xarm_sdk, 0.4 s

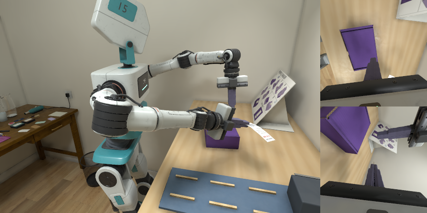R 600 -160 157, 76 57 -31, 28 13 95, 0. L 577 -22 155, 8 -13 -99, 100 -1 8, 0. Base. Camera 383 -880 498, -17 92 -35, 99 16 -4
right.set_servo_cartesian([600.0, -160.4, 157.2, 107.8, -3.6, 125.7])
right.set_gripper_position(2)
left.set_servo_cartesian([577.4, -21.8, 155.4, 175.5, 7.6, 88.6])
left.set_gripper_position(0)
base.move(0.0, 0.0, 0.0)

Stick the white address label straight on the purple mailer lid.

right.set_servo_cartesian([554.3, -116.6, 151.7, 104.2, -5.0, 142.9])
right.set_gripper_position(0)
left.set_servo_cartesian([577.5, -21.8, 155.3, 175.5, 7.6, 88.6])
left.set_gripper_position(2)
base.move(0.0, -0.1, 0.0)
